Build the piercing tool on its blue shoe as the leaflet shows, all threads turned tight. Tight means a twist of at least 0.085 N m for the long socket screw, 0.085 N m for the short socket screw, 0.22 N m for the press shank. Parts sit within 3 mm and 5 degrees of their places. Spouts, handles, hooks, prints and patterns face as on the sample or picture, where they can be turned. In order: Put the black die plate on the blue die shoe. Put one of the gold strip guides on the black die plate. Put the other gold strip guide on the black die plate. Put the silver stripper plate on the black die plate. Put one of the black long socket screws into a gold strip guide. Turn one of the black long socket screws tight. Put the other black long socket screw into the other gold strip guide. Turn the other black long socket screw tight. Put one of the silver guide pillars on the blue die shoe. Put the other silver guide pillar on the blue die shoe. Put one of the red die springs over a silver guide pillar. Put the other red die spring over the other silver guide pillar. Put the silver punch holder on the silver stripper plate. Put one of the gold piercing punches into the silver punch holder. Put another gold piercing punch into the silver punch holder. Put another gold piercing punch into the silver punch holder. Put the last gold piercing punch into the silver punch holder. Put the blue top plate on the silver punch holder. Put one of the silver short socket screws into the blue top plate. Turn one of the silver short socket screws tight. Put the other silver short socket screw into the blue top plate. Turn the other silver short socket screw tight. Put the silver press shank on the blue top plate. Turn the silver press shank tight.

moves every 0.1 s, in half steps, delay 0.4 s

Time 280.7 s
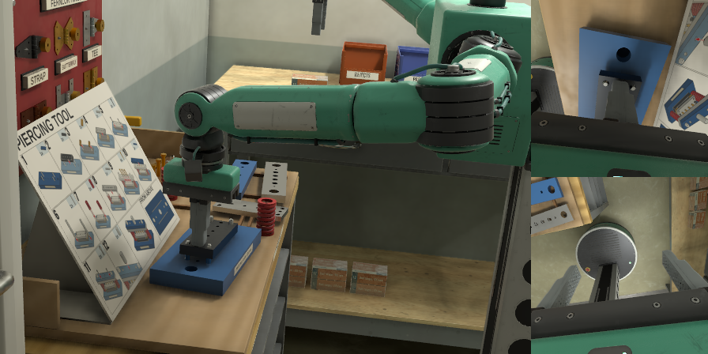C518 R534560715500600500515500599110e574525796 L480625534500600502403500525000e564555496

L504534501
hold
hold
hold
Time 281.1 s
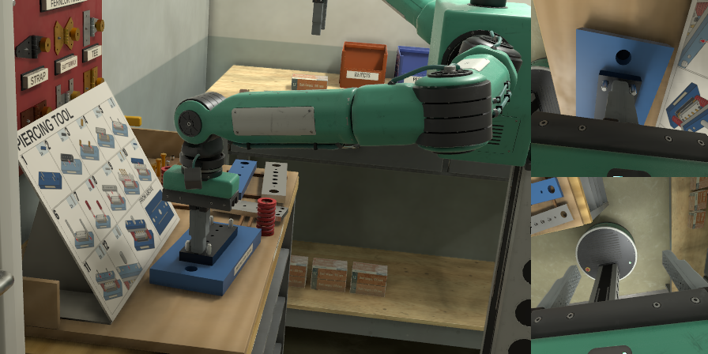C518 R535560715500600500515500599110e574525796 L480627534499600501403499525000e564555496

L504524501
L504510501
L503484502
L503460507
L503452528502498501500e492486504
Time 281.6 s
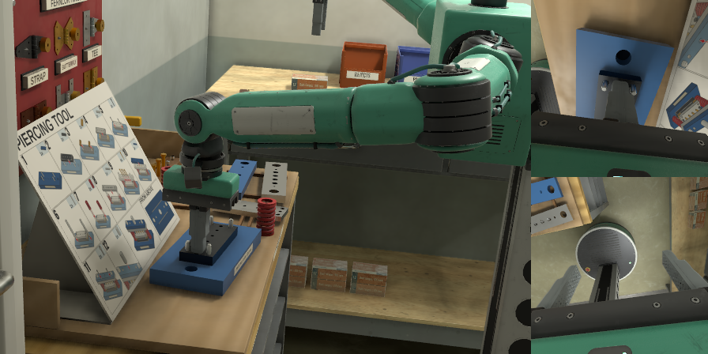C518 R534560715500600500515500599110e574525796 L480627534500600501403500525000e563555496

L499460555502494501510e472480513
L493472578500492500508
L490482593500492500509
L489484601500494500500
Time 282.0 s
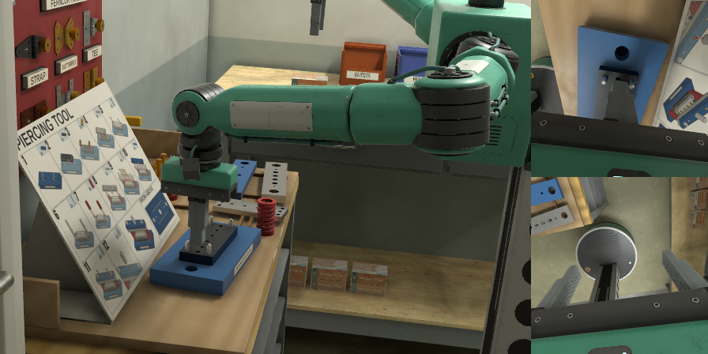C518 R534560714500600500515500599110e574525796 L480621536500600502403500524000e564554496

L489484601500494500515
L490486600500494500500e432478543
L489486601500494500510e435472545
L489488601500494500500
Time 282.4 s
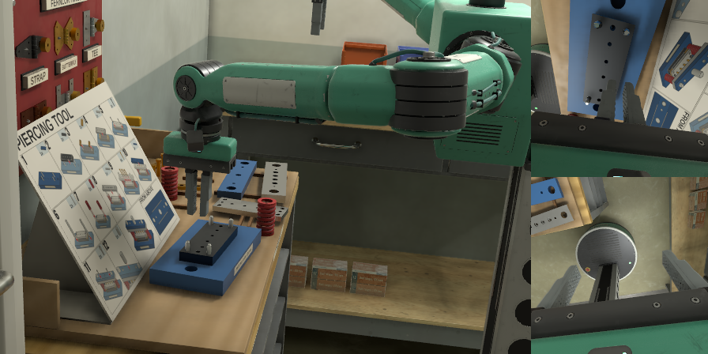C518 R534560714500600500515500599110e574525796 L477616555500600502402500519015e553550501

L487488600502496501510
L487488600502496501500
L487492600500494500512
L487494600500494500500e437480571
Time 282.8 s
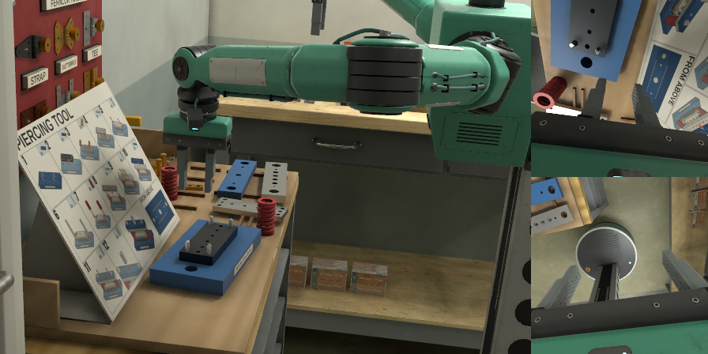C518 R534560714500600500515500599110e574525796 L474614578501600502401500514035e539545511

L487494600502496501512
L487496600502496501500
L489502599500494500500
L489510599500492500500
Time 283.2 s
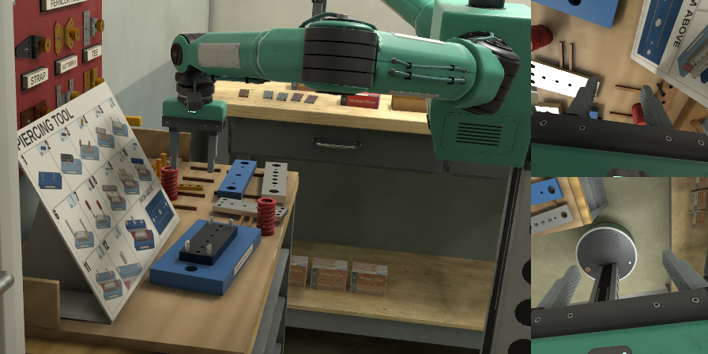C518 R534560714500600500515500599110e574525796 L471612600501600502400500510057e525541525

L491520595502492501500
L496534584502492501500e461512575
L499548572502492501500e467514570
L501558552502490501500e475530551
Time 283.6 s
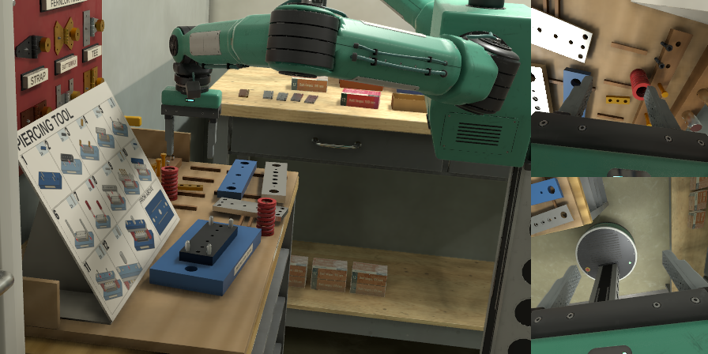C518 R534560715500600500515500599110e574525796 L468613622501600502400501505069e514540542

L503562531500490500500e481536538
L504550512
L503532502501498503500
L501512498
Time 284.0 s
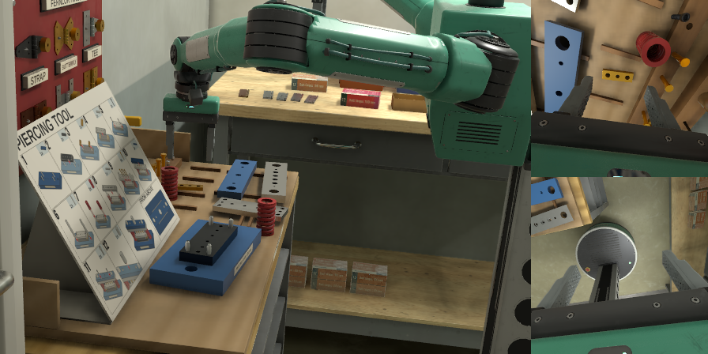C518 R534560715500600500515500599110e574525796 L467623639500600502400500498069e506544556

hold
hold
hold
hold
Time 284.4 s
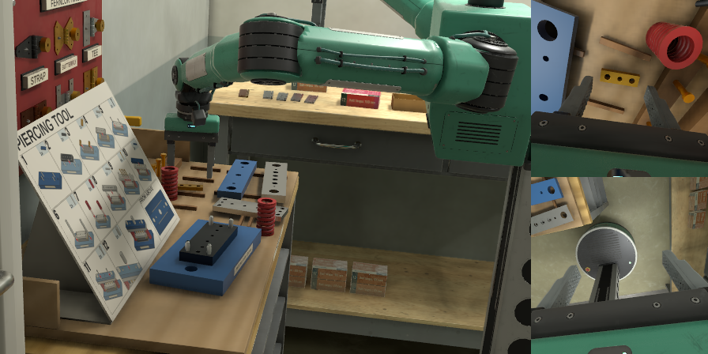C518 R534560715500600500515500599110e574525796 L467631640500600502400500496069e505548559

hold
L503500495
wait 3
L501504498498500499500
L501512498
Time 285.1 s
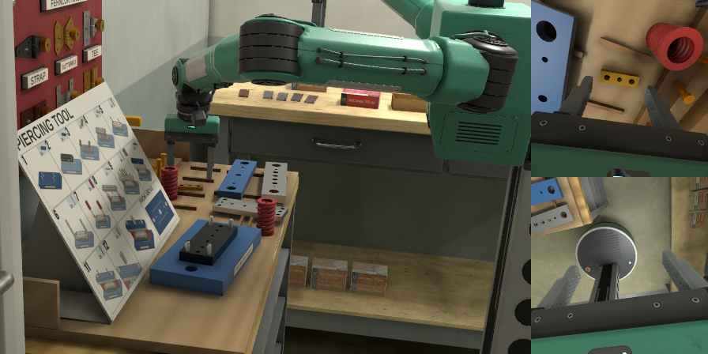C518 R534560715500600500515500599110e574525796 L467631640500600502400500496069e505548558

L501518498498500499500
L501520498497500498500
L503518499
L503514499
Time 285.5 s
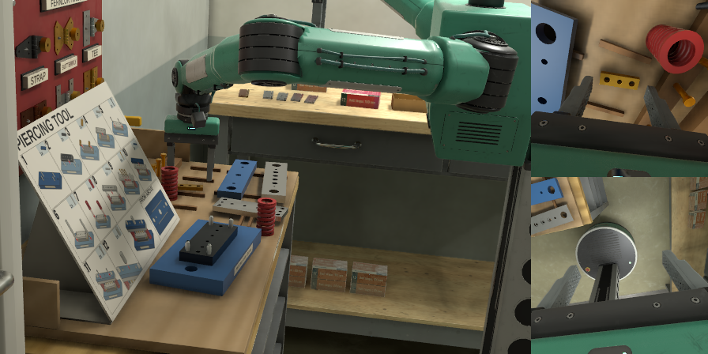C518 R534560715500600500515500599110e574525796 L467633640500600502400500496069e505549559

hold
hold
L503498499502500501460
L503498499502500501460
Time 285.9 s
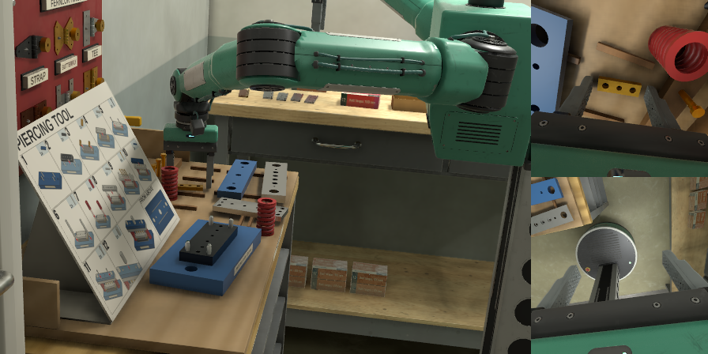C518 R534560715500600500515500599110e574525796 L467637640501600500400501496069e504551560

L501498498500500500460
L501498498500500500490
L503498499500500500490
L503498499499500502490
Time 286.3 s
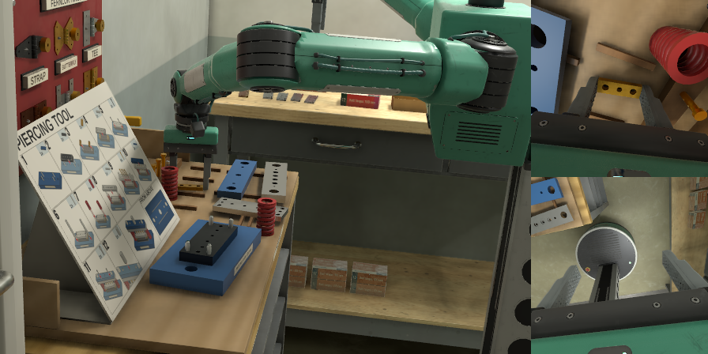C518 R534560715500600500515500599110e574525796 L467637640501600501400501496055e504551560

hold
L501498498500500500500
hold
hold
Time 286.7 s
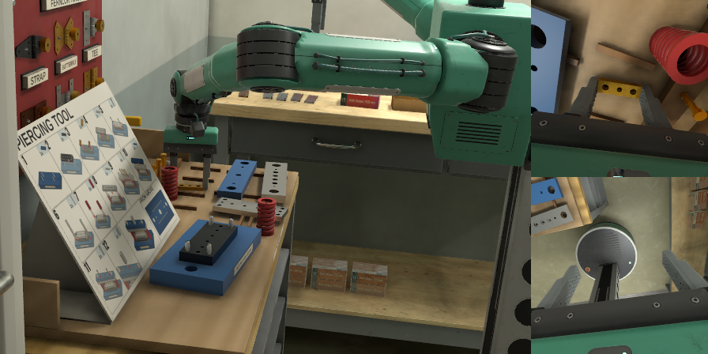C518 R534560715500600500515500599110e574525796 L467637640501600500400501496055e504551560

hold
L503494499
L503488499
L504476498
L508464496
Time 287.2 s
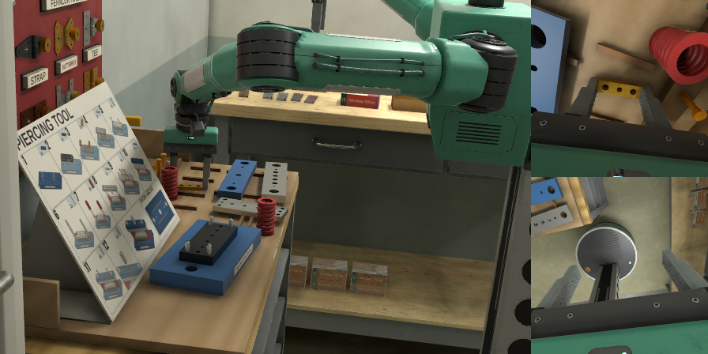C518 R534560715500600500515500599110e574525796 L467637640501600500400501496055e504551560

L521446487500502500500
L531434475
L535438459500502500500
L535450442e528470444
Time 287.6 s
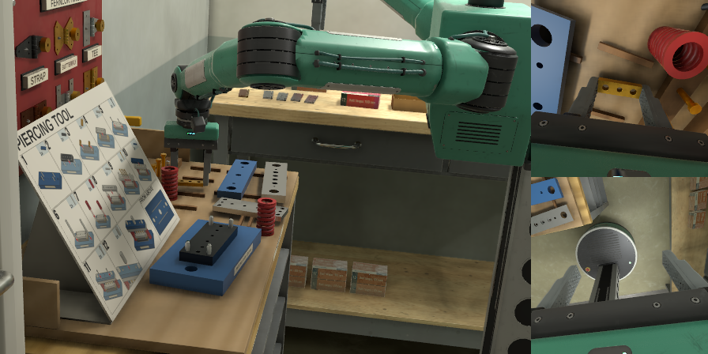C518 R534560715500600500515500599110e574525796 L468633640501600500400501496055e505549559

L532460425500504500500
L526470411
L517480403499504497500
L511486399499506497500
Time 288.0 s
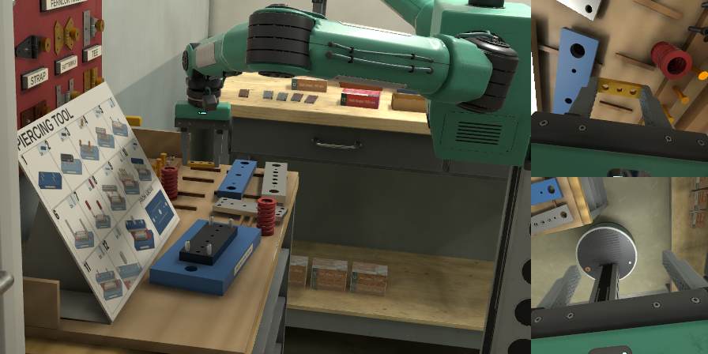C518 R534560715500600500515500599110e574525796 L475620631500600500400500497055e510541548

L505492397500506500500e554504428
L502496397500506500500
L501498399498506499500
L501500399498506499500
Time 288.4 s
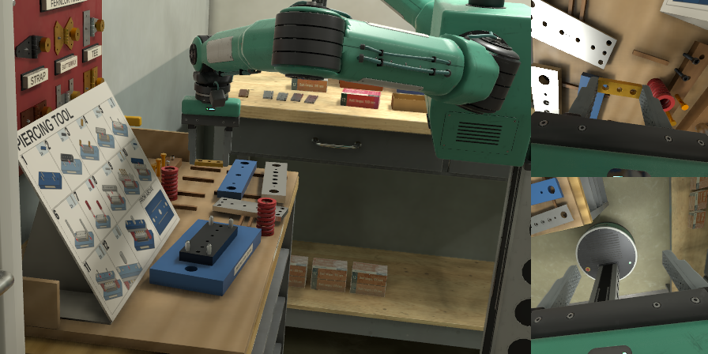C518 R534560715500600500515500599110e574525796 L479615610501600500400501501055e521541530

L499500398499508502500
L498500397499508502500e556514453
L499500398500508500500e554510459
L498500400500508500500
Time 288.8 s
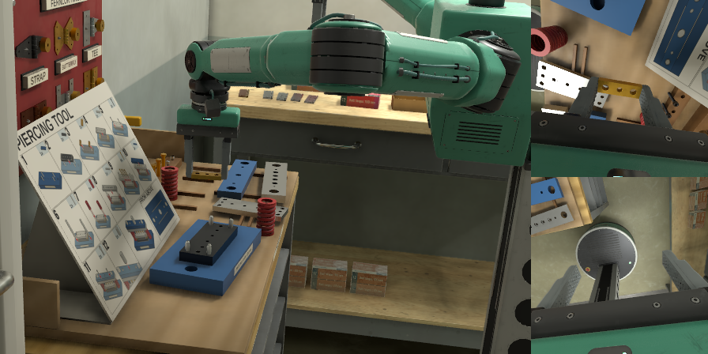C518 R534560715500600500515500599110e574525796 L479615588501600500400501506055e534544515

L501502399500508500500
L503502400499508502500
L505502400497510501500
L507502404498510499500
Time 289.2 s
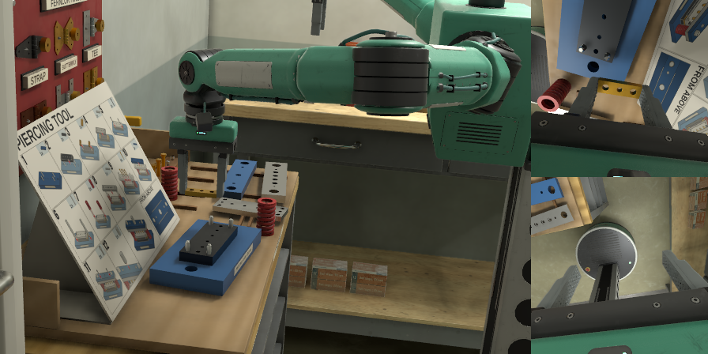C518 R534560714500600500515500599110e574525796 L478616564501600501401501512055e548547504

L509504419500510500500
L509506436500508500500
L509512462497506501500
L506516485
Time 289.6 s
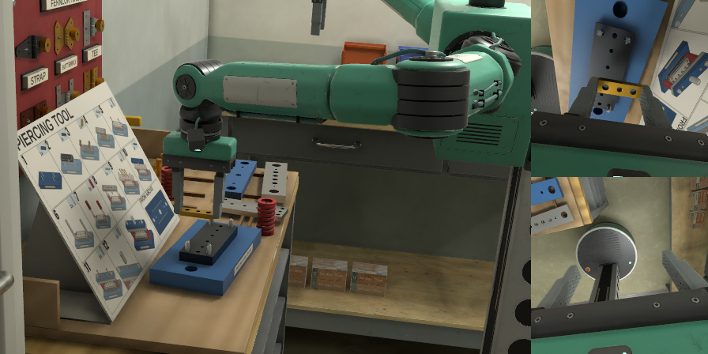C518 R534560714500600500515500599110e574525796 L479617542501600500402501520055e560552498

L503510499500502500500
hold
hold
hold
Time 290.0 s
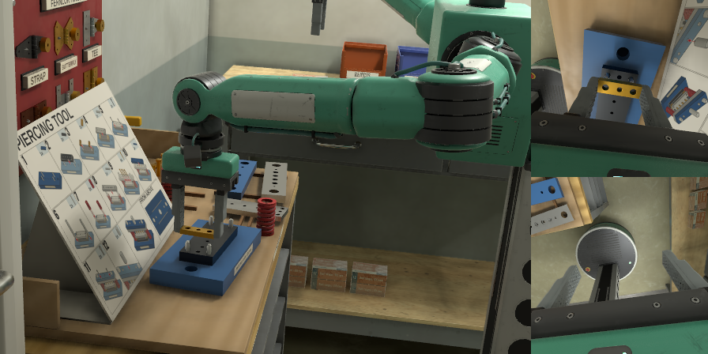C518 R534560714500600500515500599110e574525796 L480620532501600500403501524055e565554496

hold
hold
L502496504
L504496505
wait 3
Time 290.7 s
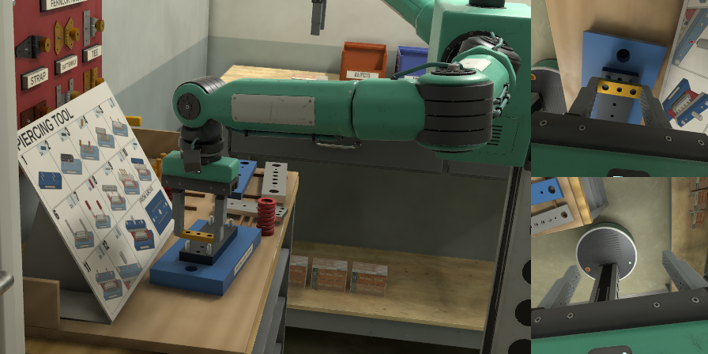C518 R534560714500600500515500599110e574525796 L480620533501600500403501525055e565554496

L502498501503500499500
L502502501506500499500
L502506501508500498500
L500506500508500498500
L502506501
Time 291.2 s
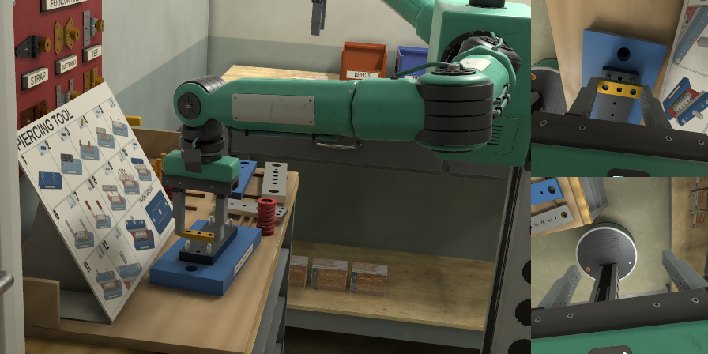C518 R534560714500600500515500599110e574525796 L480620533501600501403501525055e565554496

L502508501
L503508502
L502508501
L502512501
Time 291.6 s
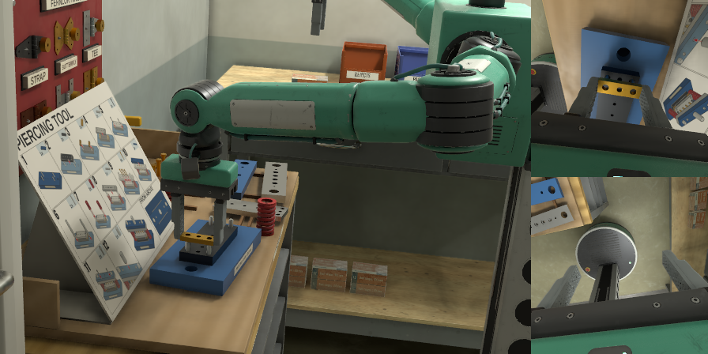C518 R534560714500600500515500599110e574525796 L480622533502600506403501525055e565554496

L502512501
L502512501
L502512501e492494504
L502512501
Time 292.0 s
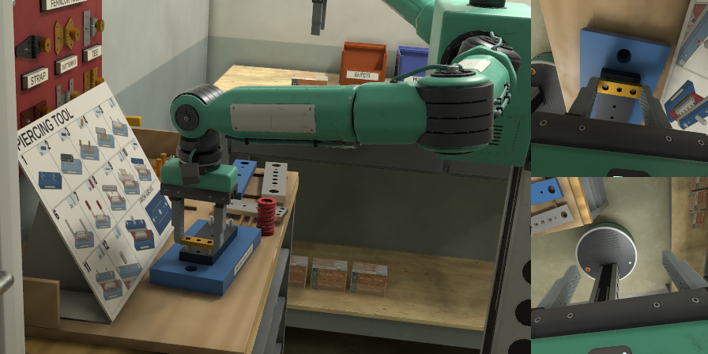C518 R534560714500600500515500599110e574525796 L480624533502600506403501525055e564555496

L502510501
L502510501
hold
hold
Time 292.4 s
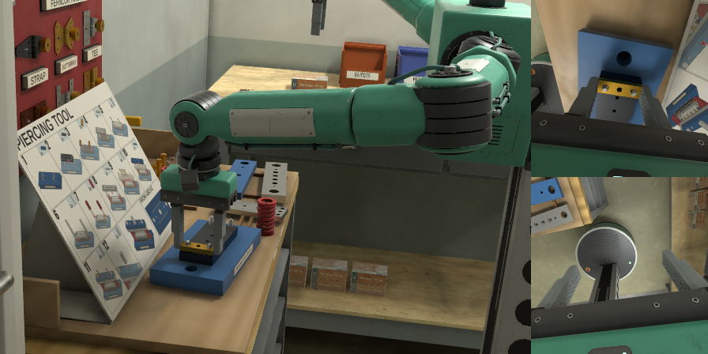C518 R534560714500600500515500599110e574525796 L480626533503600506403501525055e564554496

L502504501
L502500501503500499513
L502498501
hold
hold
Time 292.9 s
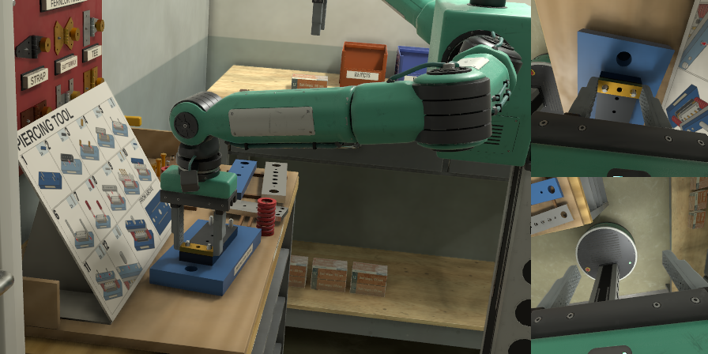C518 R534560715500600500515500599110e574525796 L480626533502600506403501525055e564554496

hold
hold
hold
L502492501
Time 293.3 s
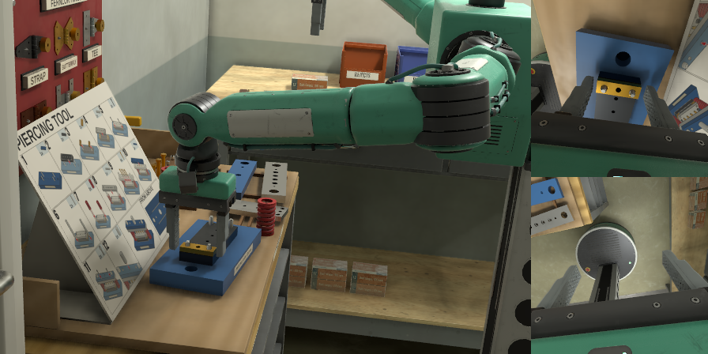C518 R534560714500600500515500599110e574525796 L480626533503600507403501525068e564554496

L502486501
L503478502
L501470506
L496464524500490500500
L492462548500478500500
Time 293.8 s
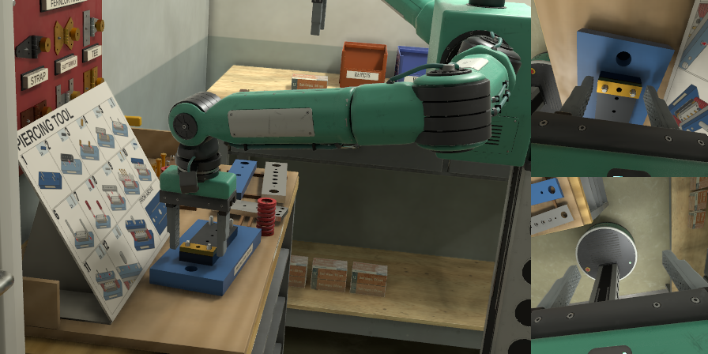C518 R534560714500600500515500599110e574525796 L480625533503600507403501525068e564554496

L488464574500474500500
L485466596502474501500
L486472606503474499500e444472529
L487476608503474499500
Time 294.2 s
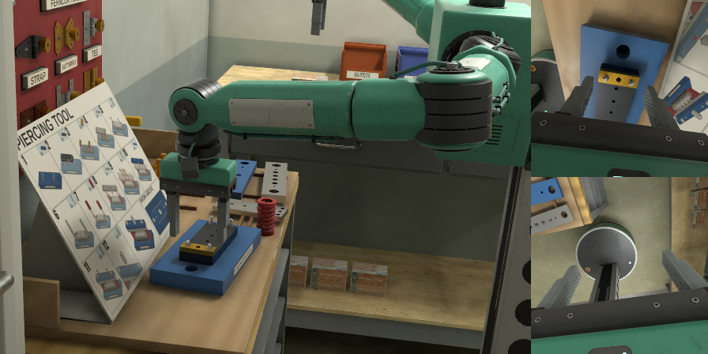C518 R534560714500600500515500599110e574525796 L479619536502600507402501519068e562552497

L487480608504476501500
L489484609506476502500
L488484610506474502500e442478543
L488486610506474502500e440474549
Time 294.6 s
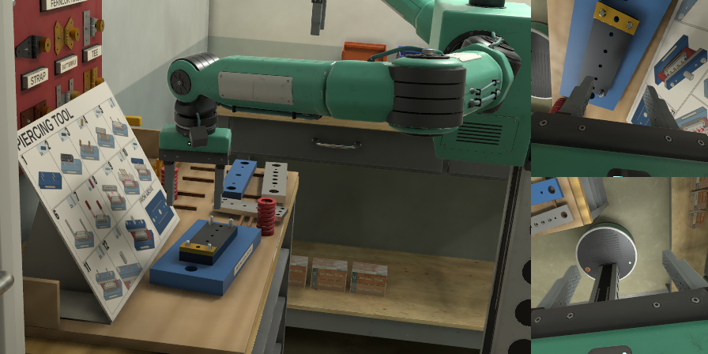C518 R534560714500600500515500599110e574525796 L475613557501600508400501499068e551547503

L488488610506472502500
L488488610508472503500
L489490609508472503500
L489494609508472503500e446482562
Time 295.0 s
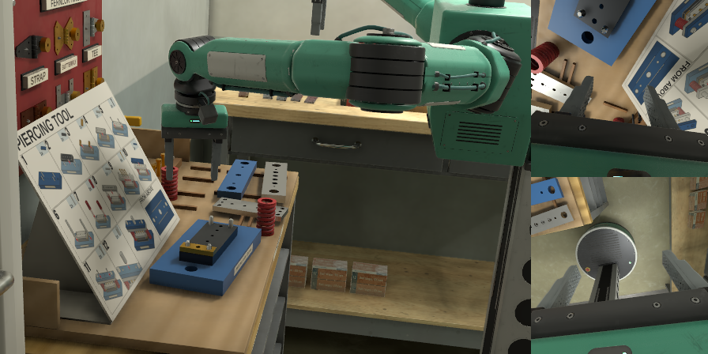C518 R534560714500600500515500599110e574525796 L472609581498599512402501480068e538543512

L489494609508472506500
L488494610508472506497
L488496610508472506500
L486498609508470506500e452486581
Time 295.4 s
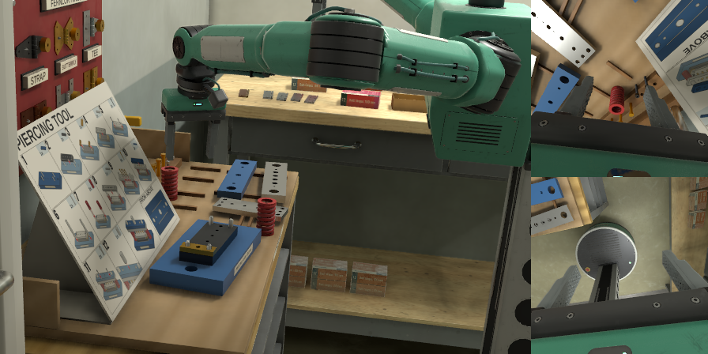C518 R534560715500600500515500599110e574525796 L469608606494599516409501459068e526539525

L485500608507470507500
L484502605505470506500
L480504605505470506500
L476510602507470507500
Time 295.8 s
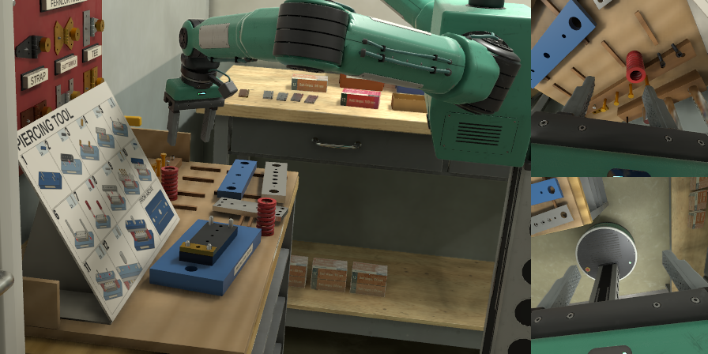C518 R534560715500600500515500599110e574525796 L466607630486597519420501440065e515536541

L472518595505470506500e470504601
L467524581504470508500
L462534559503470507500
L461546536504472505500
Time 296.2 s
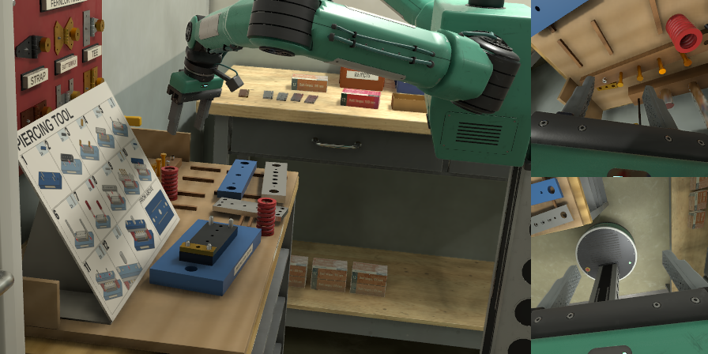C518 R534560715500600500515500599110e574525796 L461608654478596519436500423065e506535562

L457560517504474505500
L461568505502476504500
L472554498501484503500
L485534497501492503500
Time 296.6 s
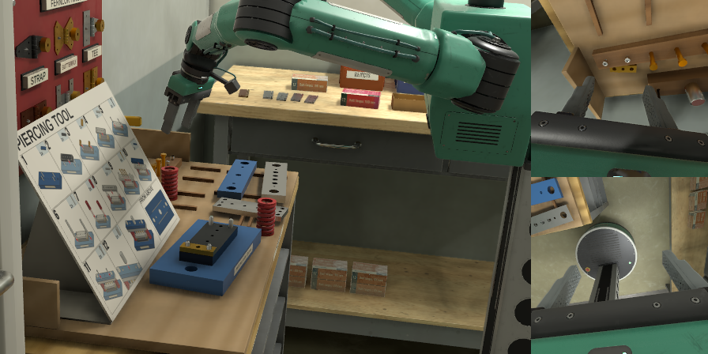C518 R534560715500600500515500599110e574525796 L453615671470594515455500411065e502538580

L494514498
hold
hold
hold
